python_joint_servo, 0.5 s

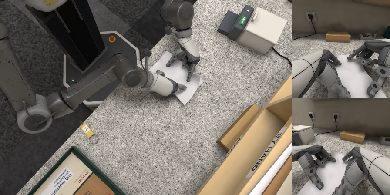R joints 25 28 -65 113 5 -58 89, 506 48 37, -6 52 -85, 100 8 -2, 73, tips 9 -10 133, 17 112 134, 7 47 80, -11 43 71. L joints 24 51 -73 115 -10 -40 121, 507 98 17, 6 -61 -79, -99 -12 2, 61, tips 10 4 135, 17 -100 138, 7 -47 75, -11 -45 66. Torso joints 850. Camera 623 -233 953, -15 17 -97, 75 66 -1
right.servo_j([0.442, 0.493, -1.140, 1.977, 0.085, -1.012, 1.557])
right.gripper.move(0.073)
right.move_thumb(0.009, -0.010, 0.133)
right.move_index(0.017, 0.112, 0.134)
right.move_middle(0.007, 0.047, 0.080)
right.move_ring(-0.011, 0.043, 0.071)
left.servo_j([0.415, 0.891, -1.268, 2.004, -0.177, -0.704, 2.103])
left.gripper.move(0.061)
left.move_thumb(0.010, 0.004, 0.135)
left.move_index(0.017, -0.100, 0.138)
left.move_middle(0.007, -0.047, 0.075)
left.move_ring(-0.011, -0.045, 0.066)
torso.move(0.850)

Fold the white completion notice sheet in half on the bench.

right.servo_j([0.384, 0.554, -1.070, 2.049, 0.083, -0.997, 1.602])
left.servo_j([0.416, 0.888, -1.271, 1.996, -0.171, -0.703, 2.102])
left.gripper.move(0.073)
left.move_thumb(0.009, 0.009, 0.133)
left.move_index(0.016, -0.113, 0.134)
left.move_middle(0.007, -0.047, 0.081)
left.move_ring(-0.011, -0.044, 0.072)
